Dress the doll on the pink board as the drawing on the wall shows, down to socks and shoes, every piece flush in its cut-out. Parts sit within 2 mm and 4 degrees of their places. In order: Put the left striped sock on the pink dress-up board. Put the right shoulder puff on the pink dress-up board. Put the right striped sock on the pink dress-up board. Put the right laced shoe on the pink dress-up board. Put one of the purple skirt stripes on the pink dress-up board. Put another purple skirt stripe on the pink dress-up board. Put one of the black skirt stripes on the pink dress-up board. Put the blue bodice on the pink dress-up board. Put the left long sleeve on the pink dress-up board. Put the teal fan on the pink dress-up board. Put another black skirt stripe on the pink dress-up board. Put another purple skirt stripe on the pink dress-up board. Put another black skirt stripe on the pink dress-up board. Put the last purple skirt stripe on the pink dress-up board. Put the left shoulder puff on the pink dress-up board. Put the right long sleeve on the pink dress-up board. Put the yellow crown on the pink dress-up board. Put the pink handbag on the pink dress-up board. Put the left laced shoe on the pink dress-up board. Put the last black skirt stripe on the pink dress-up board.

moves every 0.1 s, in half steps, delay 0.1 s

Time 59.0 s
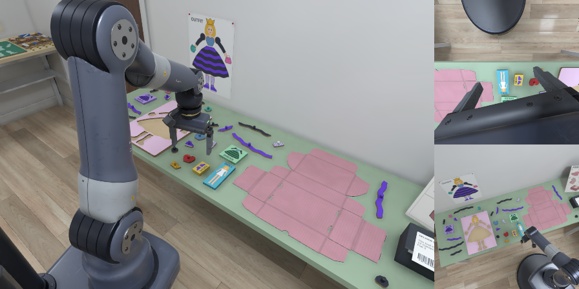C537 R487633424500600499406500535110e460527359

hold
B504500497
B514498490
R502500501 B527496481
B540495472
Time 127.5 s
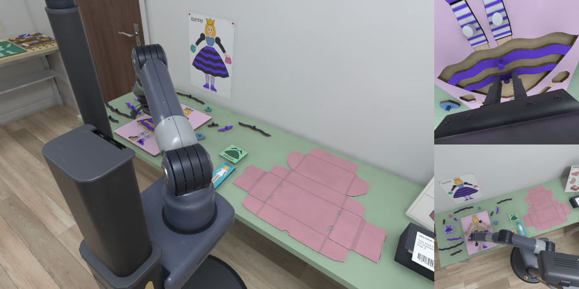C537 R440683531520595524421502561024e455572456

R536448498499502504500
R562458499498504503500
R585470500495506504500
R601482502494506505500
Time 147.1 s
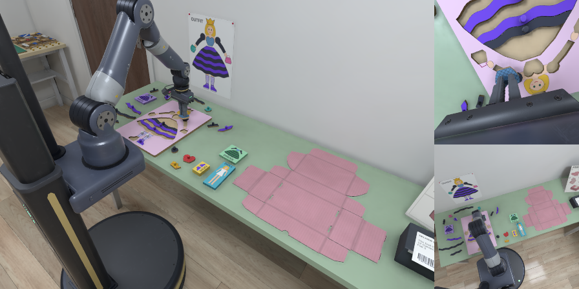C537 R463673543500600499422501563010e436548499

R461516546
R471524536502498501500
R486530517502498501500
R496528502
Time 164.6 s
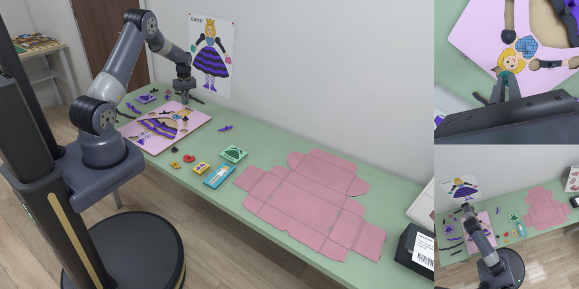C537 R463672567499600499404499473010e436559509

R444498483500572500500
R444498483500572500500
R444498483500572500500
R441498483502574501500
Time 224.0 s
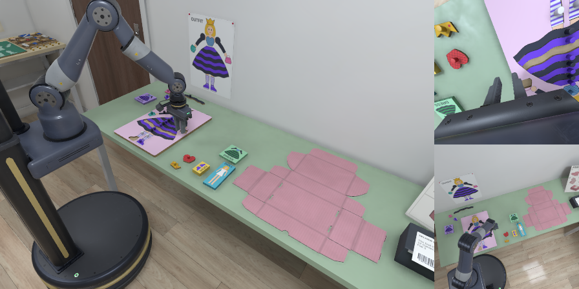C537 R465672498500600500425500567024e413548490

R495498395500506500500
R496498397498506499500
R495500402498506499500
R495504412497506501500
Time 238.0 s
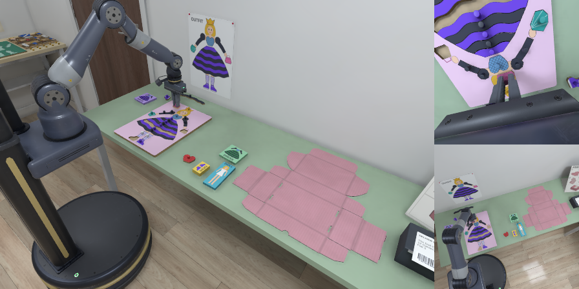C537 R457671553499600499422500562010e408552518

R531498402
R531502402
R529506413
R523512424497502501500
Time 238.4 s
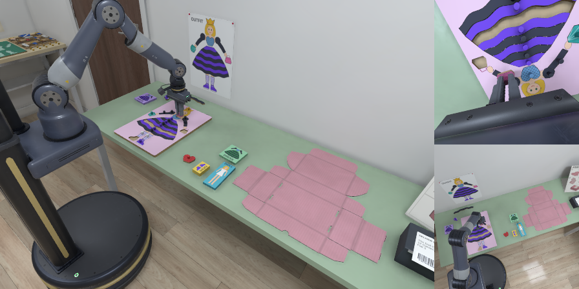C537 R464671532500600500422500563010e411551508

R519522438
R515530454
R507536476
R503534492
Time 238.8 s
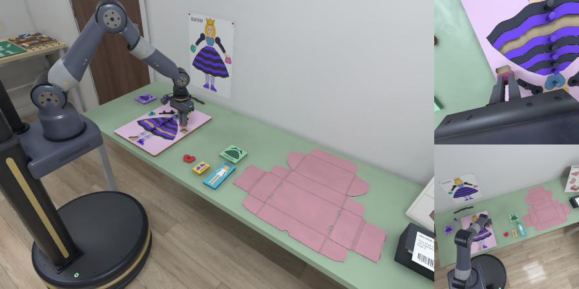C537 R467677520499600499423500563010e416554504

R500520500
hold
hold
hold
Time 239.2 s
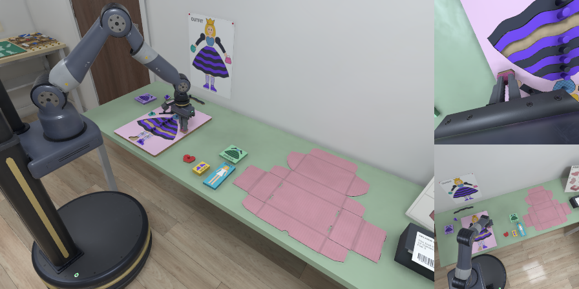C537 R467681520499600498423500563010e418556504

R500500500
R500502500
R498504499
R498504499
R498506499
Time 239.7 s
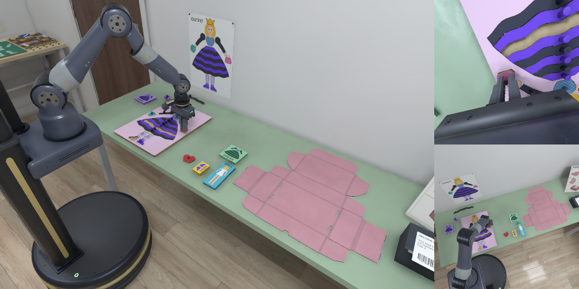C537 R467682520499600498423500563010e418556504

R500508500
R498508499
R498508499
hold
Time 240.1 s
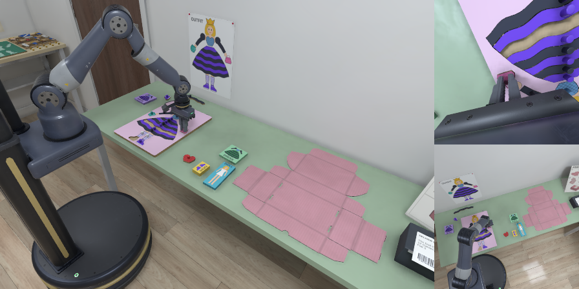C537 R467683520499600499423500563010e419557505

hold
R500500500500500500514
hold
R498500499
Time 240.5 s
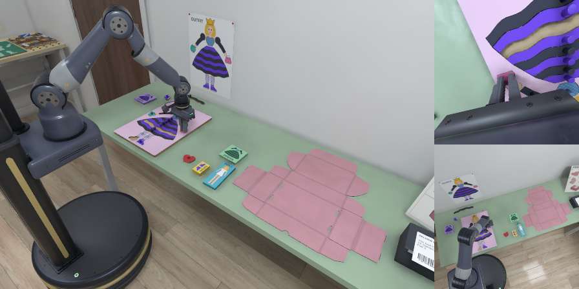C537 R468684520499600499423500563019e419558505

hold
hold
hold
R498476503
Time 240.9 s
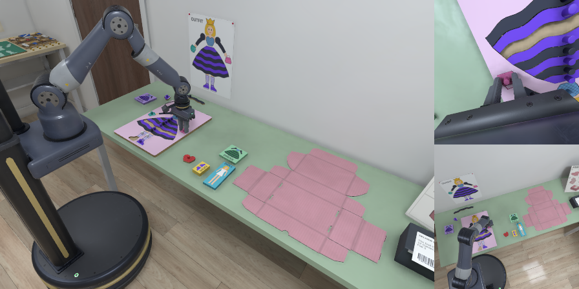C537 R467684520499600499423500563024e419558505

R496454509501502498500
R486450531502504497500
R476456556503506495500
R468468582505508493500
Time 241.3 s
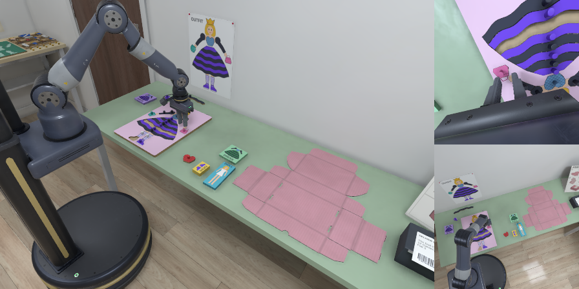C537 R465674527502600500424501565024e413551506

R461480595507510493500
R461492599507510493500
R459498601507510493500
R459498601508510491500
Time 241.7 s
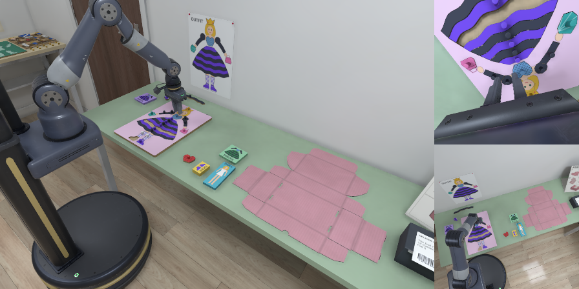C537 R457672548507600504430503571024e405550516

R458498602508510491500
R459498601508510491500
R459500601508510491500
R459498601507510493500
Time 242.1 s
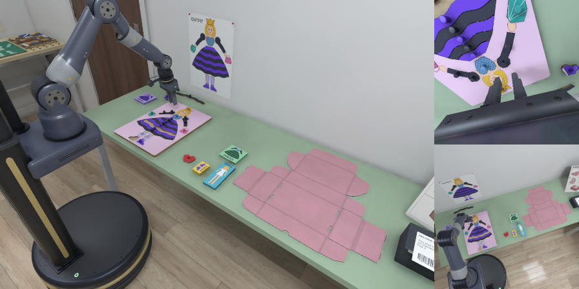C537 R448672571515599508436503576024e399551527

R458498602509512494500
R461498599510512492500
R462500593510510492500
R467502587509508494500
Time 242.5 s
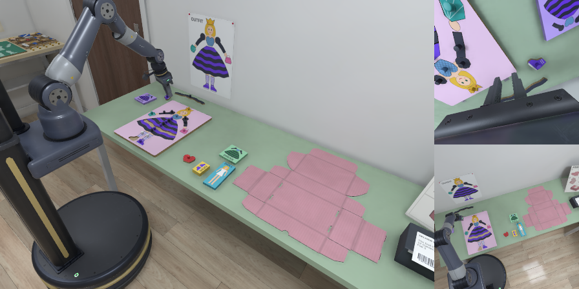C537 R440672593522597513443502582024e392555537

R470508574506506495500
R476518559505506496500
R483524539505504496500
R491516520
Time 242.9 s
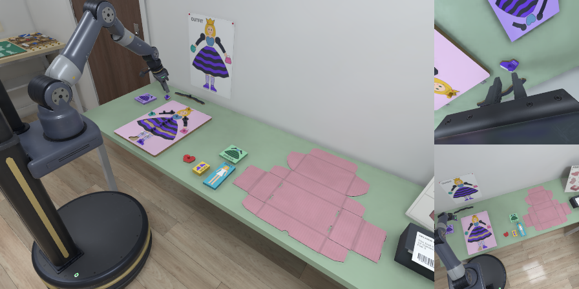C537 R435676606525596515446501584024e389561545

R497504505
R501498498502500501500
hold
hold
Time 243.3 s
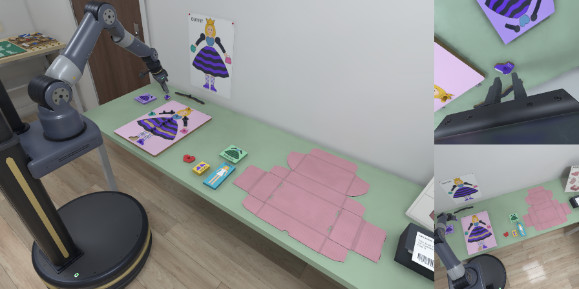C537 R435677607525595516446500584024e389561546

R499512497
R499526497
R499532497
R499528497
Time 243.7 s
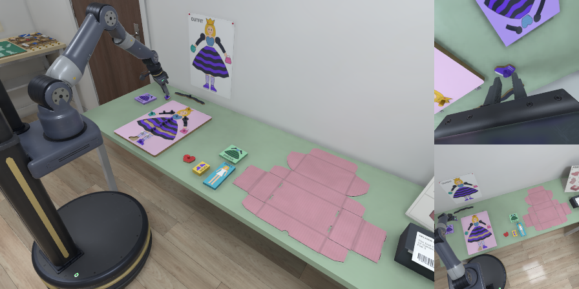C537 R435682607525595516446500584024e390564547

R499518497
R501508498
hold
hold
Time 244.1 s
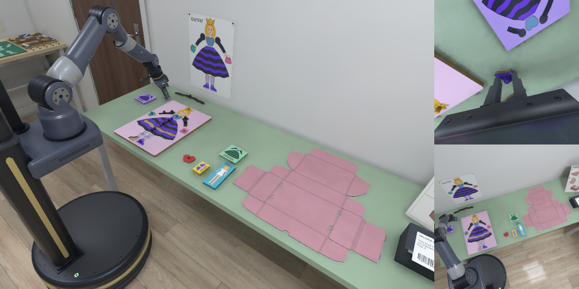C537 R435684607525595516446500584024e391566548

R499498497500500500476
hold
hold
hold
hold
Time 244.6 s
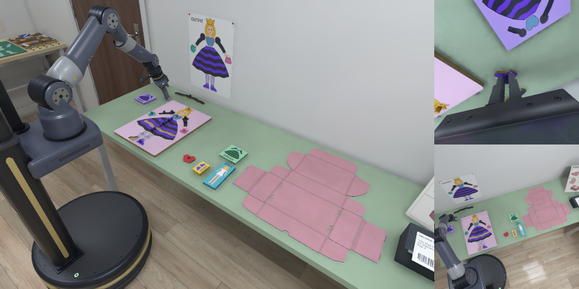C537 R435684607525595516446500584011e391566548

hold
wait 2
R499476497
R497452491500504500500
R493444468500516500500
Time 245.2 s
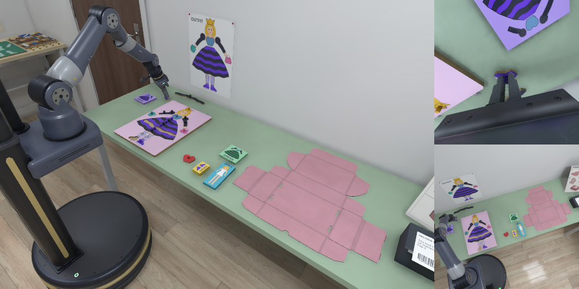C537 R435681607526595516447500585010e389563546

R488450443500530500500
R485462419500544500500
R481476404500552500500
R480488396497556501500
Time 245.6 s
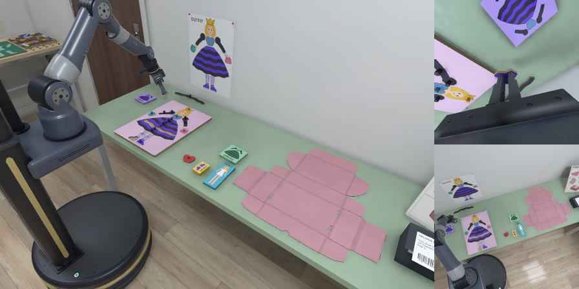C537 R432672593529595509470500596010e385551538

R479494393497558501500
R479498390499560502500
R479500393500558500500
R479500390500556500500
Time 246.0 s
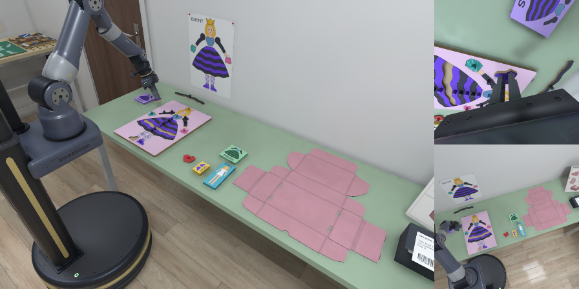C537 R427670570530595495514501599010e383545531

R477500392500556500500
R478500395497556501500
R476500394497556501500
R477500392500556500500
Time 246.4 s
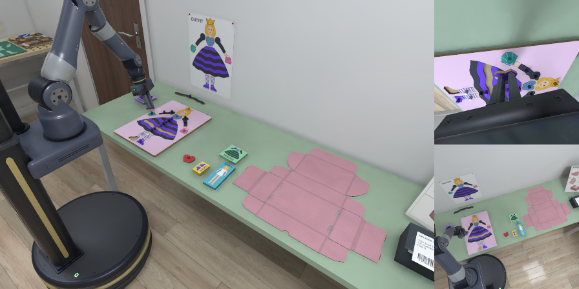C537 R422671547525595483553501585010e383540523

R476500394500554500500
R475500395498552499500
R474500397498552499500
R476504405498548499500
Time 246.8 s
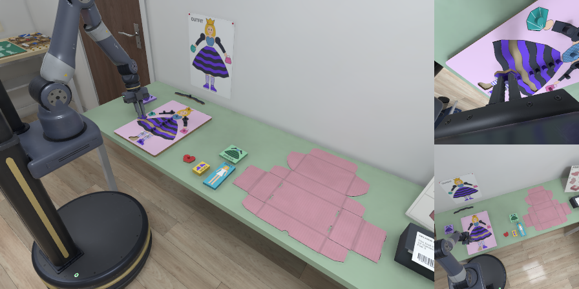C537 R416671524517595474582501557010e384536515

R479508415500544500500
R481518429499536502500
R486528447497526501500
R492536470498514499500
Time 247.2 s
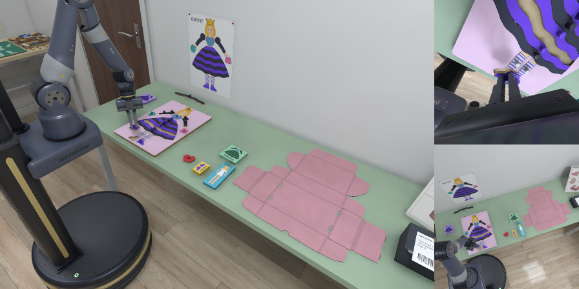C537 R411674507508595470596501529010e390537511

R498534492
R498522499
R500508500
hold
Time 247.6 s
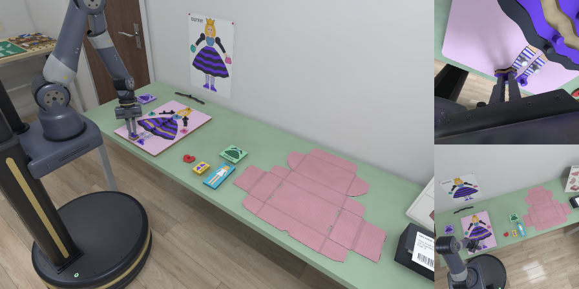C537 R411680505508595469597501525010e394541514

hold
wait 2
R502500501
hold
hold
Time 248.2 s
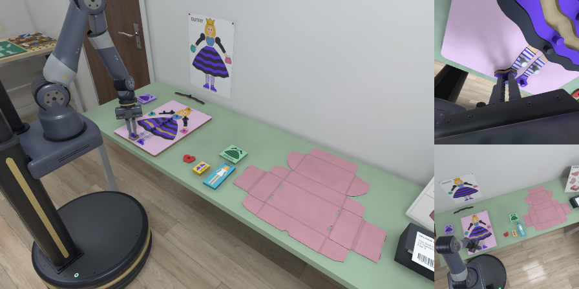C537 R411680505508595469597501525010e394541514

hold
R499500497502500501500
R499502497
R501504498503502499500
R501504498
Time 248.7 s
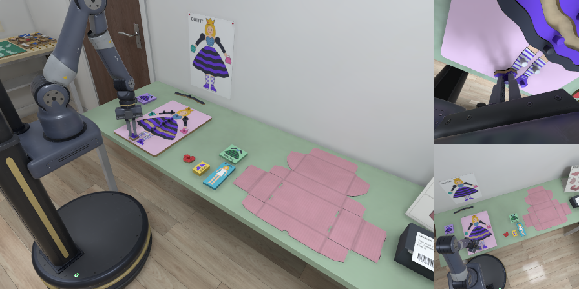C537 R411680505507595470597500525010e395541514

R499506497
R498508499
R500508500
R500508500
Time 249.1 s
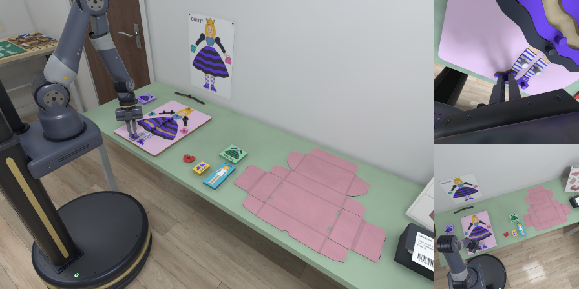C537 R411682505507595470597500525010e396542515

R500506500
hold
hold
R500500500500500500514
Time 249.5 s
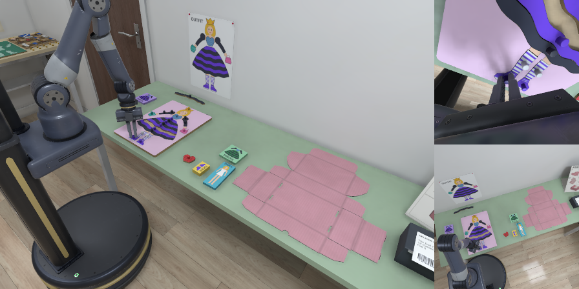C537 R411683505507595470597500525010e397543515

hold
hold
hold
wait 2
R502476501500498500500
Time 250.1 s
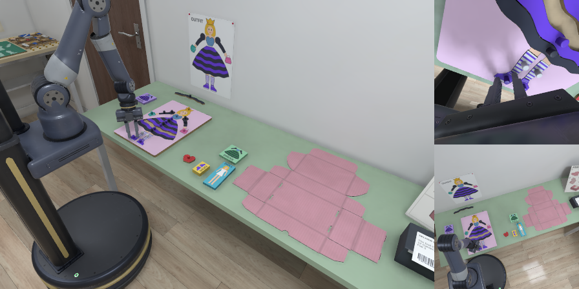C537 R411683505507595470597500525024e397543515

R506454509500492500500
R517450531499480502500
R532458556499466502500
R541474577498454503500
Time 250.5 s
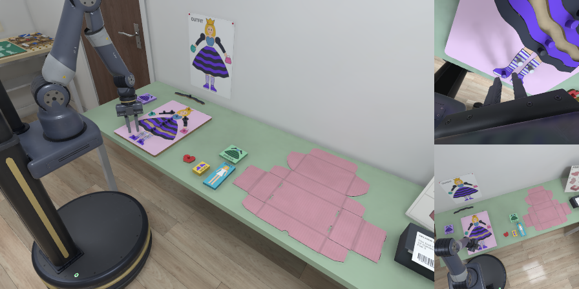C537 R414674510510595471594501535024e389537512

R548486589498446503500
R552494594498444503500
R552498597498440503500
R553500595499440502500
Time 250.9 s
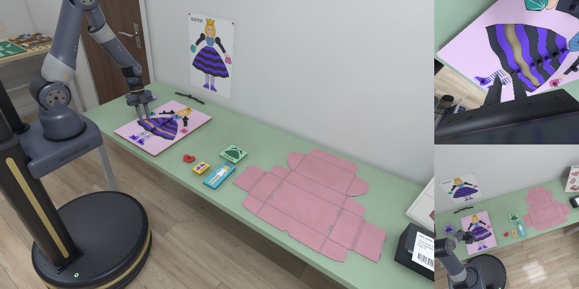C537 R425671529518595475572504569024e388540519

R553498595501442503500
R552498597499442504500
R551498596499440504500
R552498594501440506500
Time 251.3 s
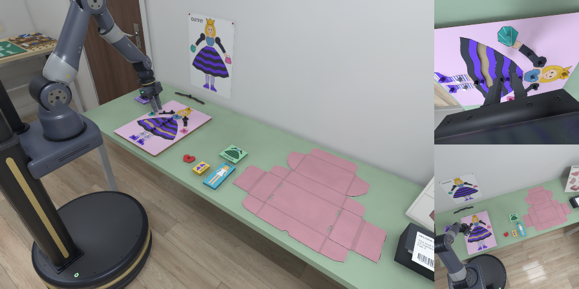C537 R437671551525596484535507594024e391546526

R552498594501440506500
R552500597501438506500
R552500597501438506500
R552498597501438506500
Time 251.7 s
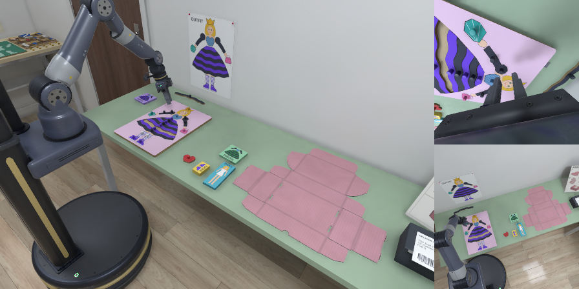C537 R448672572525597495489507599024e397554532

R552498597503438507500
R551498596503440507500
R547500591503442507500
R544504581503446507500
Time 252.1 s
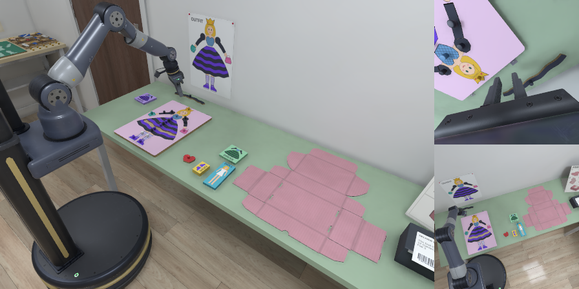C537 R460672593518598506446505584024e404567539

R539510571503454507500
R530522555502464504500
R521528536502476501500
R510518517502488501500
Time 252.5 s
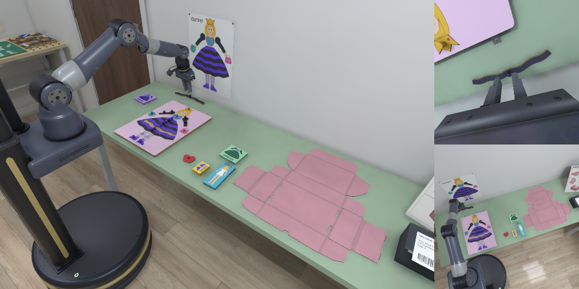C537 R468676607511599512423501564024e409583545

R502504504
hold
hold
hold
hold
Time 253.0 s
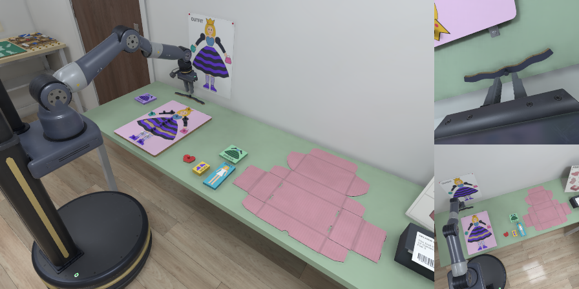C537 R468677609510599513421500561024e410584545

R500512500
R500526500500498500500
R498532499
R499526497
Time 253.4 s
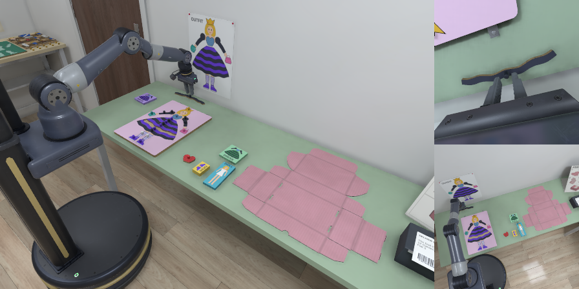C537 R468682609510599513420500560024e411587546

R499518497
R500508500
R500502500
hold
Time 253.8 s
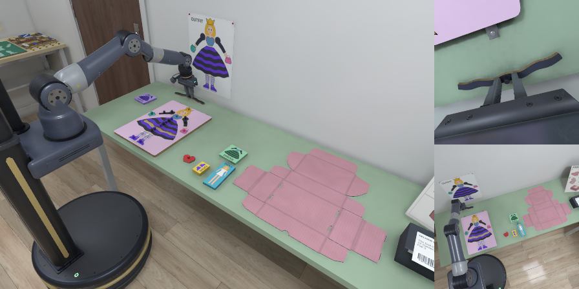C537 R469685609510599513420500560024e411589546

hold
R499500497500500500476
hold
hold
R498498499
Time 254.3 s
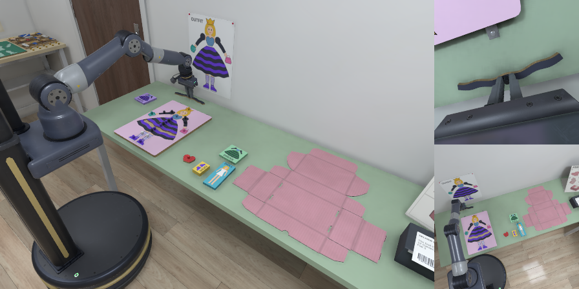C537 R469685609510599513420500560011e411589546

hold
hold
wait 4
R498496496
hold
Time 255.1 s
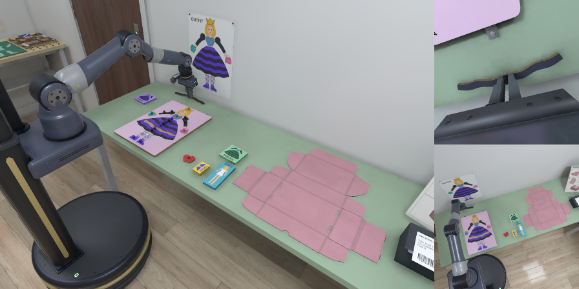C537 R468685609510599513420500560010e411588546

hold
hold
R500476500
R498452496500504500500
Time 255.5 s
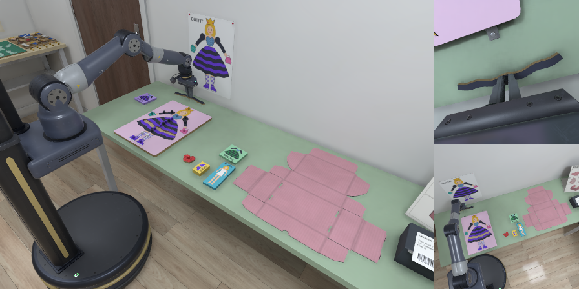C537 R468683609510599513420500560010e411587546

R490444476500526500500
R483452454500548500500
R478462441500562500500
R475476434499570502500
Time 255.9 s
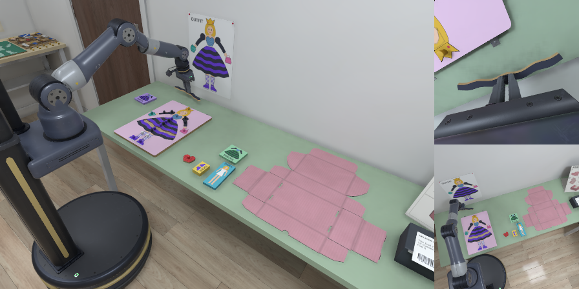C537 R465673601514599509443500582010e407573541

R473490433499572502500
R473496433499574502500
R473498433499572502500
R473498433500572500500
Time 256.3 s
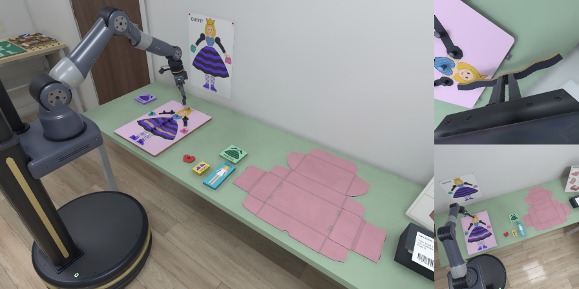C537 R459672586516599500494501600010e403563537

R473498433500572500500
R473498433499574502500
R476498432499574502500
R476500432500574500500
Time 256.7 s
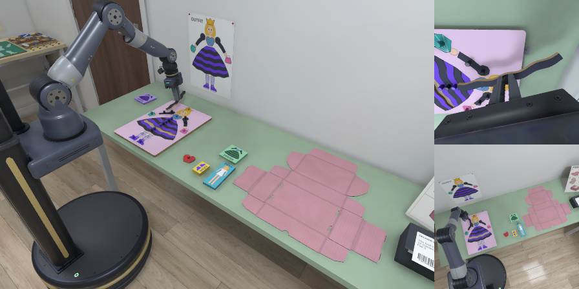C537 R454672572513599492547501588010e401557532

R475498431498574499500
R472498432497574501500
R473498433499572502500
R475500431500574500500
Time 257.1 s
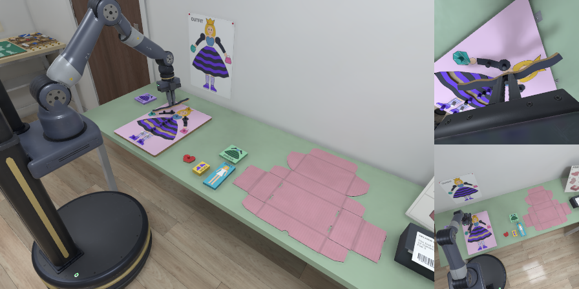C537 R448672558507599485586502550010e400552527

R473500433498574499500
R473500433498574499500
R473498433500572500500
R473498433500572500500
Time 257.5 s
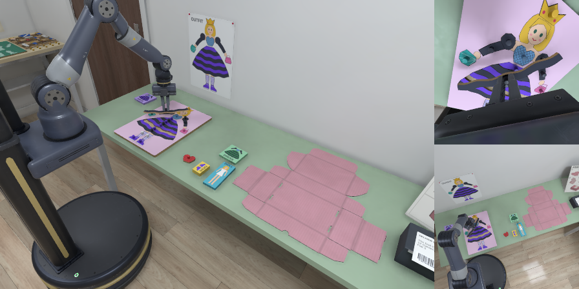C537 R442672543499598483600501497010e401548520

R473502433497572501500
R475508434497570501500
R478518441498564499500
R481526453498552499500
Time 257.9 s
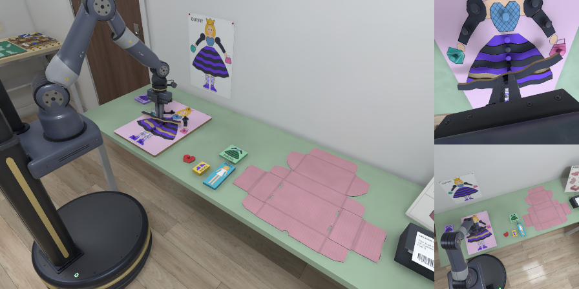C537 R436674530490598484585500448010e402546514

R489534473500530500500
R497534491500510500500
R499522497
R500506500
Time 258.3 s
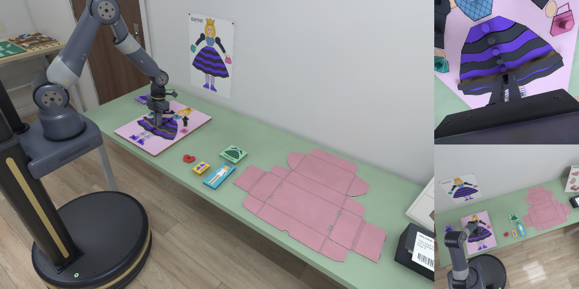C537 R435680526488598485577500436010e406549514

hold
hold
R500500500501498498500
R500502500
R498504499
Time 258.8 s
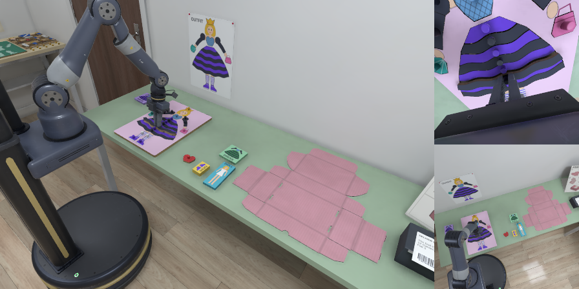C537 R435681526489598486578500437010e406549514

R498504499
R498506499
R500508500
R500508500
